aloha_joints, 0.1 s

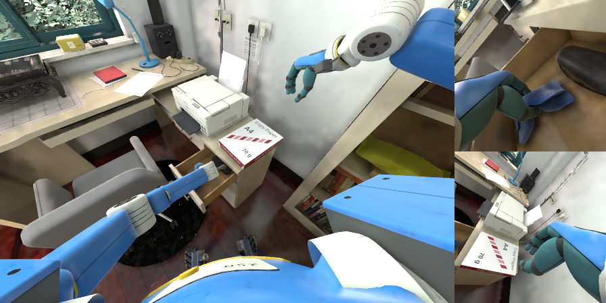R joints 37 98 -14 127 82 -68 43, 501 -302 1036, 10 1 -100, 99 10 10, 25, tips 15 27 124, 21 66 125, 4 67 125. L joints 41 8 -66 55 4 -70 99, 580 33 515, 0 0 -100, -86 -51 0, 9, tips 14 -31 125, 21 -55 126, 4 -55 125. Torso joints 505. Base. Head -12 52. Camera 127 -17 1289, 61 -12 -78, -20 -98 0
[0.709, 0.142, -1.154, 0.961, 0.069, -1.226, 1.734, 0.09, 0.014, -0.031, 0.125, 0.021, -0.055, 0.126, 0.004, -0.055, 0.125, 0.639, 1.713, -0.252, 2.213, 1.437, -1.184, 0.757, 0.26, 0.015, 0.027, 0.124, 0.021, 0.066, 0.125, 0.004, 0.067, 0.125, 0.505, 0.000, 0.000, 0.000, -0.202, 0.899]

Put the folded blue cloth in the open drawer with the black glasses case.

[0.709, 0.122, -1.156, 0.912, 0.062, -1.194, 1.740, 0.05, 0.015, -0.034, 0.124, 0.021, -0.054, 0.125, 0.004, -0.055, 0.125, 0.639, 1.712, -0.252, 2.213, 1.437, -1.185, 0.757, 0.26, 0.015, 0.027, 0.124, 0.021, 0.066, 0.125, 0.004, 0.067, 0.125, 0.505, 0.000, 0.000, 0.000, -0.200, 0.899]
